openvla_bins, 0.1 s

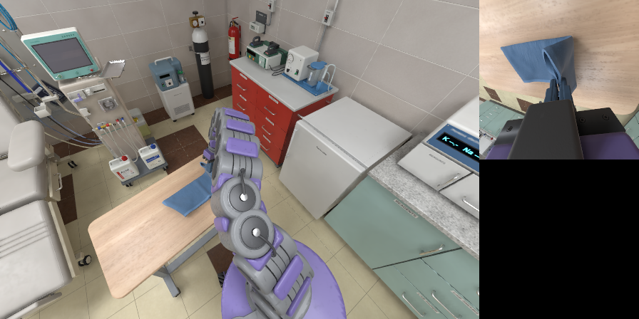R -150 49 941, -27 77 57, 66 -29 70, 8. Base. Head -22 52. Camera 1748, 0 -61 -79

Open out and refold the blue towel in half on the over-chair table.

138 129 144 124 124 130 21 128 128 128 128 128
